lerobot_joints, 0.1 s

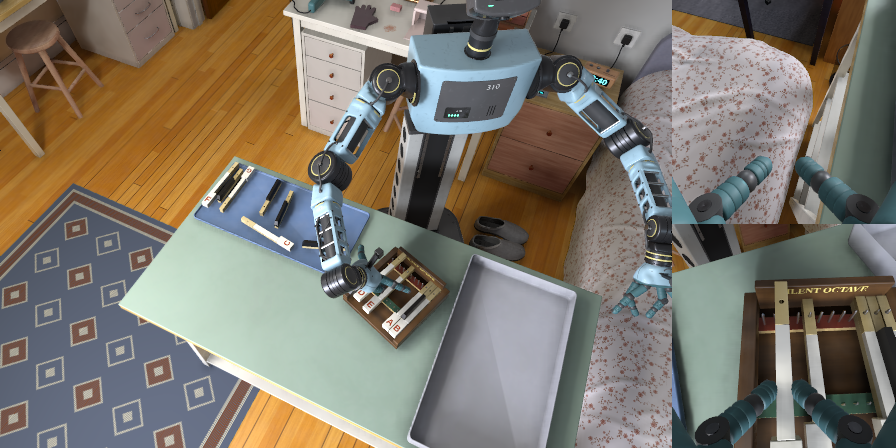R joints 51 41 -44 56 96 -110 -27, 470 -280 97, -42 56 -72, 80 60 0, 112, tips 19 -88 118, 19 88 118, -19 12 132, -19 -12 132. L joints 38 51 -35 80 -121 48 -89, 663 367 125, 70 -15 -70, -20 -98 0, 112, tips 19 88 119, 19 -88 119, -19 -17 132, -19 17 131. Torso joints 737. Base. Camera 1061 -457 1254, -55 5 -83, 9 100 0
{"right_j1.pos": 51.5, "right_j2.pos": 40.8, "right_j3.pos": -44.3, "right_j4.pos": 55.5, "right_j5.pos": 95.7, "right_j6.pos": -110.4, "right_j7.pos": -26.8, "right_grip.pos": 100, "right_thumb_x.pos": 18.6, "right_thumb_y.pos": -87.7, "right_thumb_z.pos": 118.5, "right_index_x.pos": 18.6, "right_index_y.pos": 88.3, "right_index_z.pos": 118.2, "right_middle_x.pos": -18.6, "right_middle_y.pos": 12.3, "right_middle_z.pos": 132.4, "right_ring_x.pos": -18.6, "right_ring_y.pos": -11.9, "right_ring_z.pos": 131.7, "left_j1.pos": 38.0, "left_j2.pos": 51.1, "left_j3.pos": -34.6, "left_j4.pos": 79.5, "left_j5.pos": -121.3, "left_j6.pos": 47.6, "left_j7.pos": -89.5, "left_grip.pos": 100, "left_thumb_x.pos": 18.6, "left_thumb_y.pos": 87.9, "left_thumb_z.pos": 118.5, "left_index_x.pos": 18.6, "left_index_y.pos": -87.8, "left_index_z.pos": 118.6, "left_middle_x.pos": -18.6, "left_middle_y.pos": -16.9, "left_middle_z.pos": 131.5, "left_ring_x.pos": -18.6, "left_ring_y.pos": 17.0, "left_ring_z.pos": 131.2, "t1.pos": 736.8, "forward.pos": 0.0, "left.pos": 0.0, "turn_left.pos": 0.0}

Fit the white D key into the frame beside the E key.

{"right_j1.pos": 53.0, "right_j2.pos": 39.3, "right_j3.pos": -47.4, "right_j4.pos": 53.4, "right_j5.pos": 95.7, "right_j6.pos": -109.6, "right_j7.pos": -29.2, "right_grip.pos": 100, "right_thumb_x.pos": 18.6, "right_thumb_y.pos": -87.8, "right_thumb_z.pos": 118.4, "right_index_x.pos": 18.6, "right_index_y.pos": 88.5, "right_index_z.pos": 118.0, "right_middle_x.pos": -18.6, "right_middle_y.pos": -2.2, "right_middle_z.pos": 126.7, "right_ring_x.pos": -18.6, "right_ring_y.pos": 2.6, "right_ring_z.pos": 125.7, "left_j1.pos": 38.0, "left_j2.pos": 51.2, "left_j3.pos": -34.6, "left_j4.pos": 79.6, "left_j5.pos": -121.2, "left_j6.pos": 47.6, "left_j7.pos": -89.5, "left_grip.pos": 100, "left_thumb_x.pos": 18.6, "left_thumb_y.pos": 88.4, "left_thumb_z.pos": 118.9, "left_index_x.pos": 18.6, "left_index_y.pos": -87.8, "left_index_z.pos": 118.7, "left_middle_x.pos": -18.6, "left_middle_y.pos": -16.7, "left_middle_z.pos": 131.5, "left_ring_x.pos": -18.6, "left_ring_y.pos": 16.6, "left_ring_z.pos": 131.1, "t1.pos": 736.5, "forward.pos": 0.0, "left.pos": 0.0, "turn_left.pos": 0.0}
